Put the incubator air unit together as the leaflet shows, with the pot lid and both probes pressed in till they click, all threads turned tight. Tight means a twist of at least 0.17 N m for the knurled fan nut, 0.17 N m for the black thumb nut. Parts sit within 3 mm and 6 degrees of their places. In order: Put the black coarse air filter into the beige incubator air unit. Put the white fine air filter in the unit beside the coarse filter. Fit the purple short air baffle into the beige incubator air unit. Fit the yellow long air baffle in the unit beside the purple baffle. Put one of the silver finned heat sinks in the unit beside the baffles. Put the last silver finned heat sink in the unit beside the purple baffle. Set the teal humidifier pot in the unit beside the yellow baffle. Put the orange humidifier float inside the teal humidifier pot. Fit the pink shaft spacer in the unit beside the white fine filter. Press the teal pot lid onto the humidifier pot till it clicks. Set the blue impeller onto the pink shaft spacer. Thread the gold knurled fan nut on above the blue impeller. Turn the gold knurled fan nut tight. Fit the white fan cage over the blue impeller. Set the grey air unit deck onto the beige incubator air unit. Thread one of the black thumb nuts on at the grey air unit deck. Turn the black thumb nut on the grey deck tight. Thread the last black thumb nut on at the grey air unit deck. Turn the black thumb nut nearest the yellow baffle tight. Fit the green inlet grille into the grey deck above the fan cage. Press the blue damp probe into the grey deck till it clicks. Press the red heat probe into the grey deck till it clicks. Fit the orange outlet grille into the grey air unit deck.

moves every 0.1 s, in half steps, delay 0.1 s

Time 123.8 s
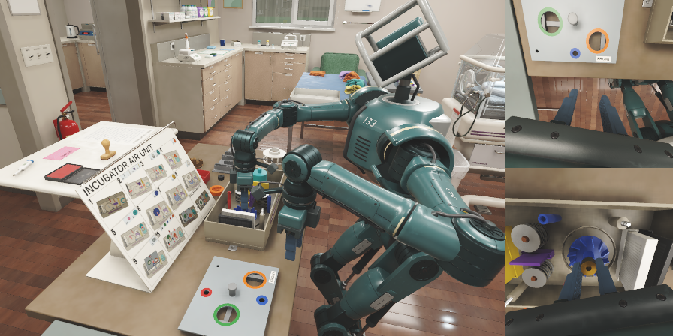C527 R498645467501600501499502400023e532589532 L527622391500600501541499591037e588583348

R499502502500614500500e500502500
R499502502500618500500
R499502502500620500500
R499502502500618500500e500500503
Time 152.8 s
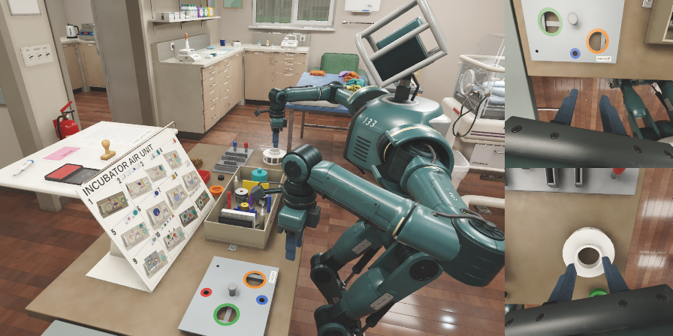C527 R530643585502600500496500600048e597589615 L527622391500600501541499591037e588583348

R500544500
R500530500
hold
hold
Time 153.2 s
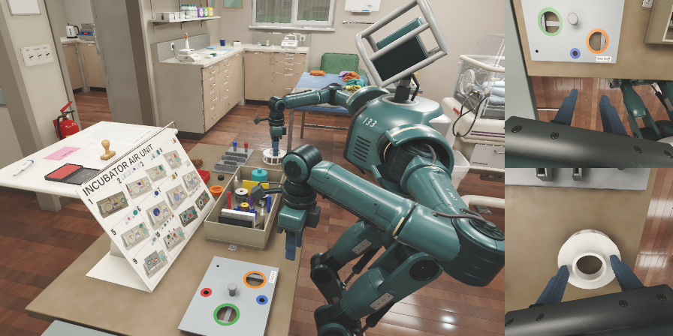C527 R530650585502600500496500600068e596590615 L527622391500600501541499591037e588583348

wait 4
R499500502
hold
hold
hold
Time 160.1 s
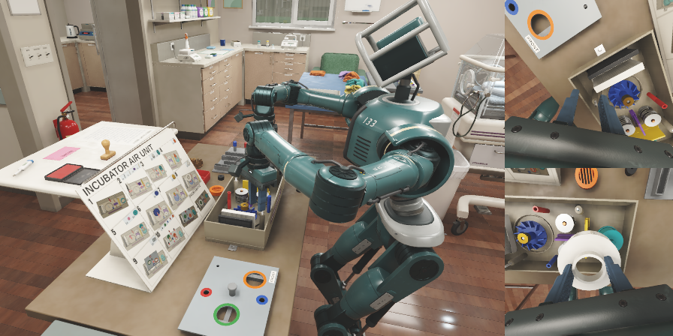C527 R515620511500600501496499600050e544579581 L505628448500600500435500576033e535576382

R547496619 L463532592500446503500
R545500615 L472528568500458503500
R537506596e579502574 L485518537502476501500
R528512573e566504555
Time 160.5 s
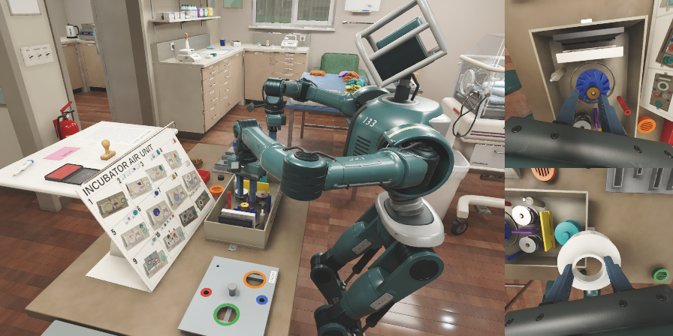C527 R524619535501600501496499600050e561581599 L498634466500600500412500548033e528578397

R515510538
R506504515
hold
hold
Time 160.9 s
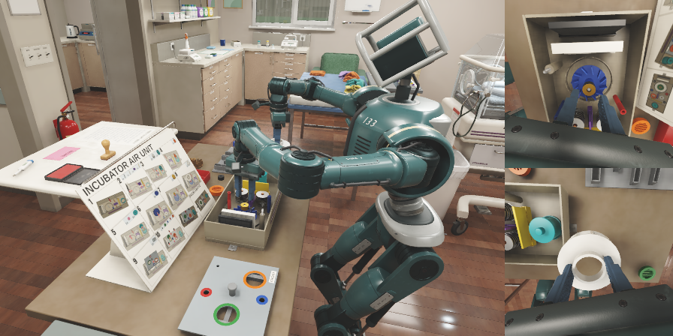C527 R527621542501600501496499600050e565582603 L498635466500600500412499547033e528578396

L500514500500506500500
L498528499500512500500
L498536499500516500500
L498532499500518500500
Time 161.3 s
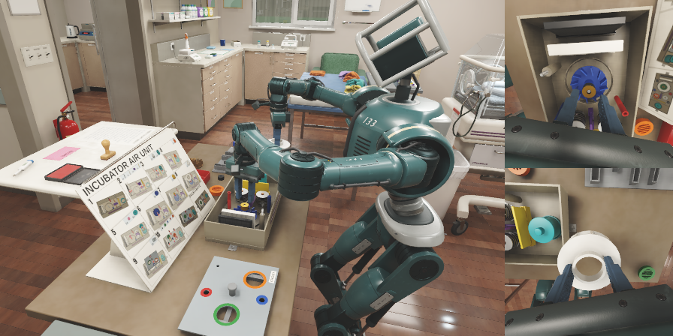C527 R527621542501600501496499600050e565582603 L498638466499600500415499552033e528580396

L501526498500522500500
L500520500500524500500
L500514500500520500500
L500508500500514500500
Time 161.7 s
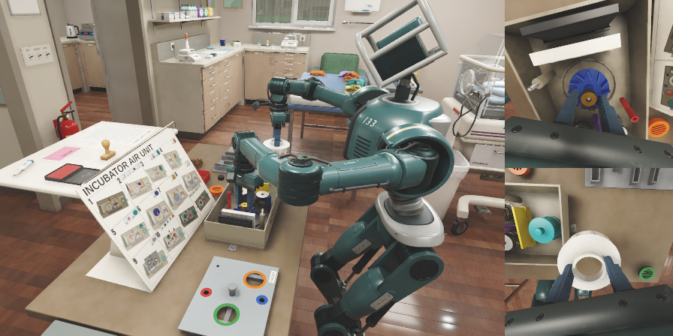C527 R527621542501600501496499600050e565582603 L498643466500600500424500565033e527582396

L500504500500508500500
L500500500
hold
hold
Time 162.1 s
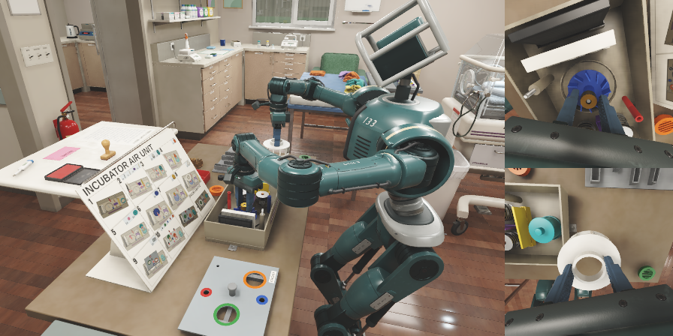C527 R527621542501600501496499600050e565582603 L498644466500600500427500568033e527583396

L500500500500500500467
hold
hold
hold
hold
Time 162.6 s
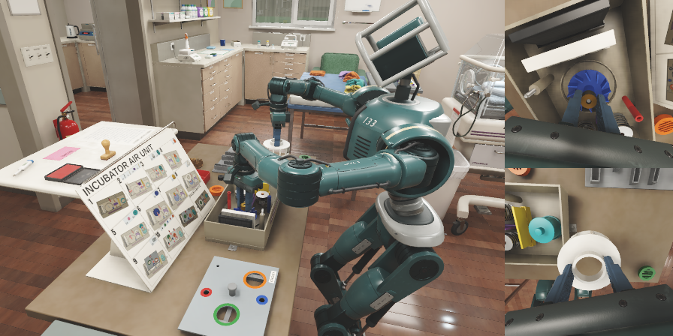C527 R527621542501600501496499600050e565582603 L498644466500600500427500568024e527583396

hold
L500500500500512500500e500494500
L500500500500534500500
L500500500500552500500
L502500501500560500500
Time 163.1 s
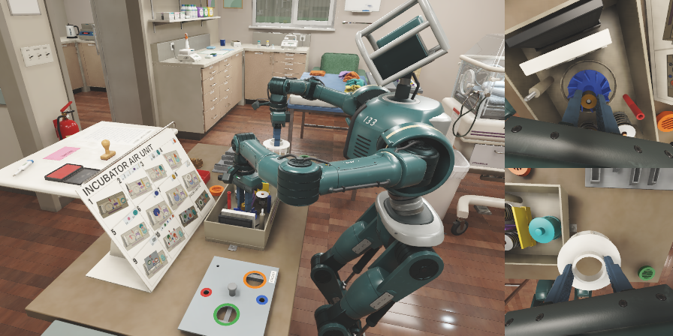C527 R527621542501600501496499600050e565581603 L498644466500600500438500578024e527582396

L500500500500562500500
L500500500500560500500
L500500500500546500500
L500500500500524500500
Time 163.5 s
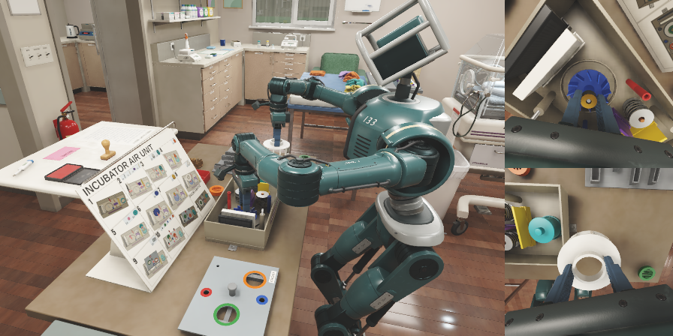C527 R527621542501600501496499600050e565581603 L498644466500600500475500597024e527582396

hold
hold
L500500500500502500514
hold
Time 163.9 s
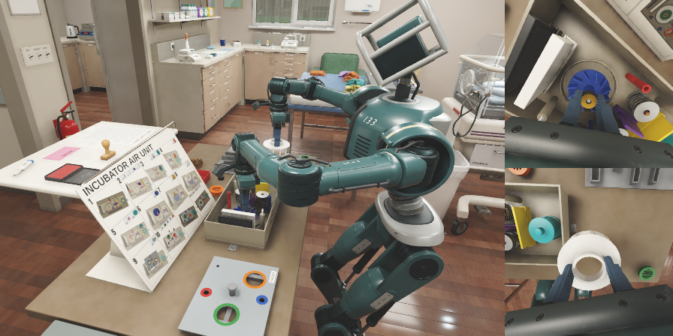C527 R527621542501600501496499600050e565581603 L498644466500600500481500598024e527582396

hold
hold
R497500495 L500498500
R489494470 L500482500
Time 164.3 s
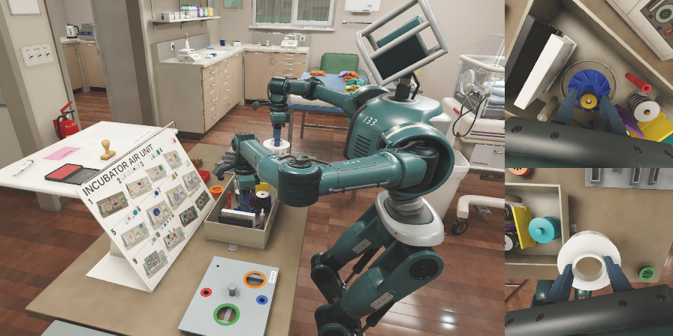C527 R527621542501600501496499600050e565581603 L498644466500600500481500598038e527582396

R477488440 L502464494
R466490409 L510448469500506500500
R458500390 L523442441500514500500
R456508381 L533444413500520500500
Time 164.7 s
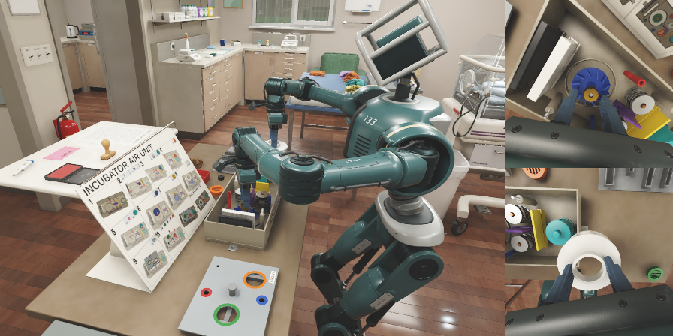C527 R522619528502600501496499600050e551580590 L499636462499600500484500599038e530578390

R456510381 L540456395498524499500
R455514382 L543466388498526499500e571488405
R455516382e449496393 L545470386500528500500e582494407
R456518383e458496390 L544474384500528500500e591500412
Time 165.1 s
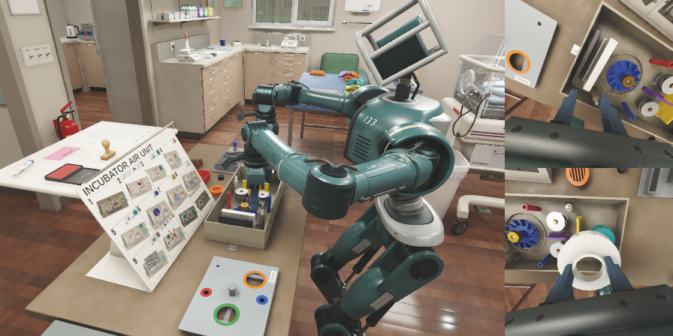C527 R512622503502600502496498600050e537580567 L507627440499600500502500600038e545576371

R455518382e468498388 L544476384498528499500
R455522385 L544482384498528499500
R457526389 L546484382498528499500
R466528407 L545488379498526499500
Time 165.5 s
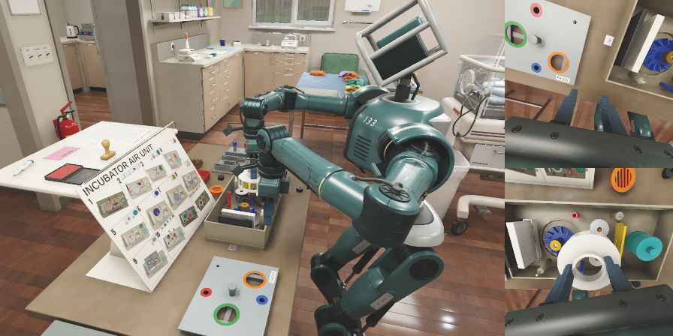C527 R502626479501600502496498600050e532580542 L517622416499600500522500597038e566578355

R472528430 L543492385498526499500
R484520463 L538502404501522498500
R492508488 L530512429501518498500
L516510462
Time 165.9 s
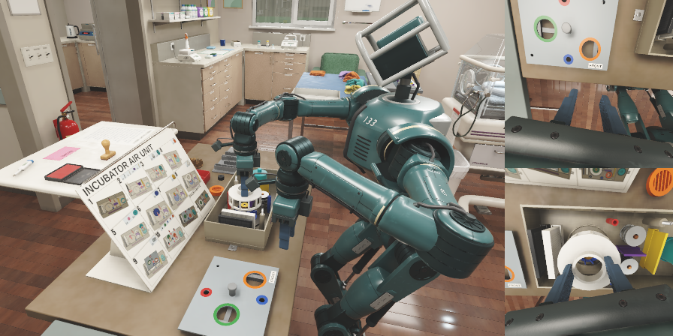C527 R498631466501600502496498600050e532582531 L525622394499600501538499592038e586582348

hold
hold
hold
R500518500
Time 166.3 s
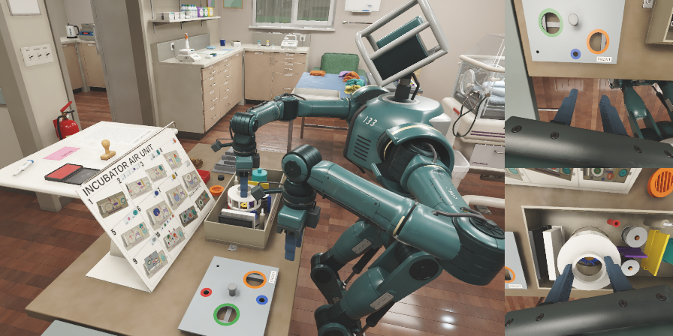C527 R498631466501600501496499600050e532582532 L526623391499600501541500591038e588583348

R500536500
R502546501
R502544501
R500542500
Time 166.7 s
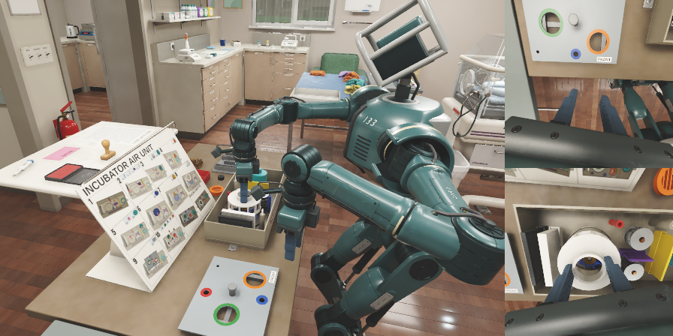C527 R498638467501600501496499600050e532587532 L526623391500600500541500591038e588583348

R500542500e502516504
R500534500
R500524500
R500514500
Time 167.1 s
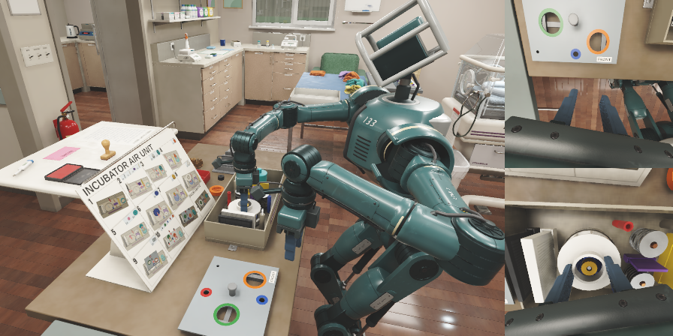C527 R498646467501600501496499600050e532590532 L526623391500600500541500591038e587583348

hold
hold
R500502500500500500510
R500502500500500500507
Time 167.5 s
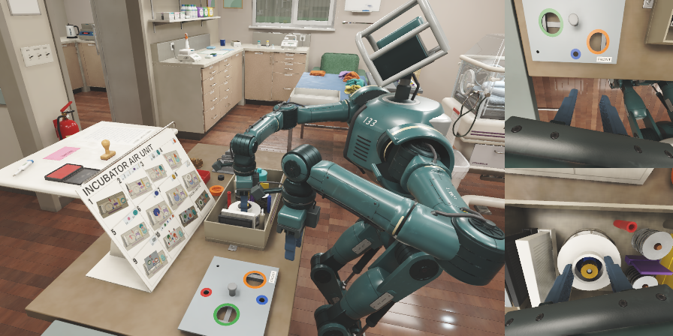C527 R498647467501600501496499600050e532590532 L526622391499600500541500591038e587583348

hold
hold
R500490500 L484500500500494500500
R499474502 L457502498500484500500
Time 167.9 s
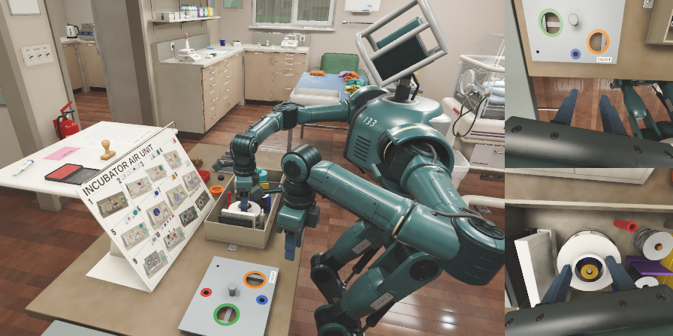C527 R498646467501600501496499600057e532590532 L525622391499600500539500592038e587583348

R504458517 L427514497500474500500
R517450545500498500500 L406536495500464500500
R528450575500496500500 L394554496500460500500
R536458597498494499500e507478607 L396564497500460500500e422498531
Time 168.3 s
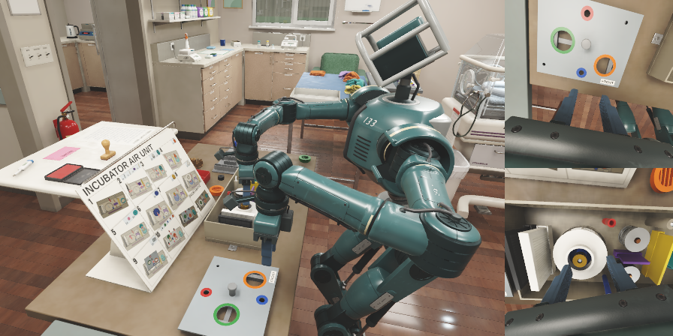C527 R501637475500600501494499600057e532586542 L507629390500600501517499599038e573582352

R540468606500494497500 L412564497499466502500e435500529
R543474611501494498500 L433558496499474502500e448506525
R545478612501494498500 L459544497499484502500e468506517
R542480613501494498500 L482520500
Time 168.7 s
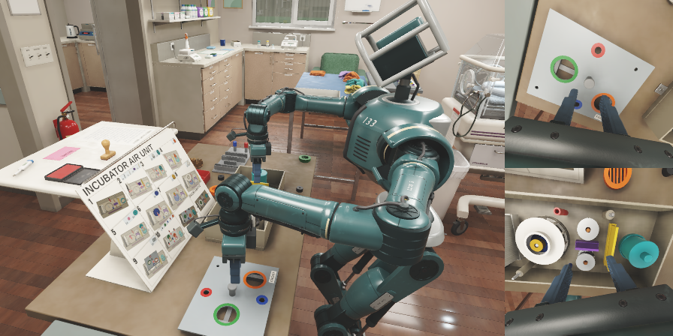C527 R510631497501600501490499599057e536583566 L493641389501600500498500600038e561583357

R543482614500494500500 L496504499499498502500
R543482614500492500500
R543484614501492498500
R542486613501494498500
